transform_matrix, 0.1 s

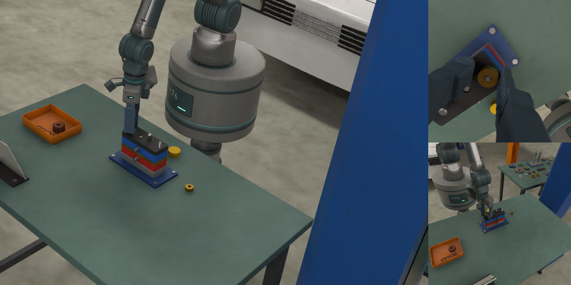R 458 155 121, 0 0 -100, -68 -74 0, 34. Base. Camera 1369 1477 1170, -57 -60 -56, -77 62 12
matrix: 0.737 -0.676 -0.001 0.458 -0.676 -0.737 0.002 0.155 -0.002 -0.001 -1.000 0.121; gripper: 0.034
base: 0.000 0.000 0.000

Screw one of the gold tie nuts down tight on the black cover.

matrix: 0.936 -0.353 -0.003 0.463 -0.353 -0.936 0.002 0.152 -0.004 0.000 -1.000 0.121
